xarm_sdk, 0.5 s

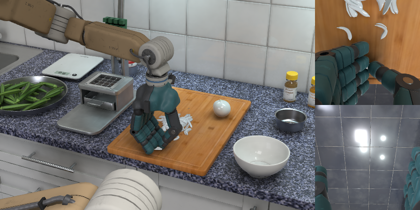R 662 -241 1108, 0 0 -100, 0 100 0, 156, tips 0 -96 181, 43 93 184, 14 93 184, -14 93 184, -43 93 184. L 338 530 957, 0 0 -100, 100 3 0, 0, tips 0 15 180, 43 -8 183, 14 -8 183, -14 -8 183, -43 -8 183. Camera 881 -605 1719, -38 80 -46, 91 42 -2
right.set_servo_cartesian([661.9, -240.5, 1107.7, -179.8, -0.1, -180.0])
right.set_gripper_position(850)
right.move_thumb(0.0, -95.8, 180.6)
right.move_index(42.7, 92.8, 183.7)
right.move_middle(14.2, 92.8, 183.7)
right.move_ring(-14.2, 92.8, 183.7)
right.move_little(-42.7, 92.8, 183.7)
left.set_servo_cartesian([338.1, 530.3, 957.2, 180.0, -0.1, 91.7])
left.set_gripper_position(0)
left.move_thumb(0.0, 14.5, 180.2)
left.move_index(42.7, -7.6, 183.2)
left.move_middle(14.2, -7.6, 183.2)
left.move_ring(-14.2, -7.7, 183.2)
left.move_little(-42.7, -7.6, 183.2)

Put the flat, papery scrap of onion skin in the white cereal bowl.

right.set_servo_cartesian([662.0, -241.3, 1107.4, -179.9, -0.1, -179.9])
left.set_servo_cartesian([338.2, 529.3, 993.1, 180.1, -0.1, 91.7])
left.set_gripper_position(2)
left.move_thumb(0.0, 11.5, 179.2)
left.move_index(42.7, -7.2, 183.5)
left.move_middle(14.2, -7.2, 183.5)
left.move_ring(-14.2, -7.2, 183.5)
left.move_little(-42.7, -7.2, 183.5)
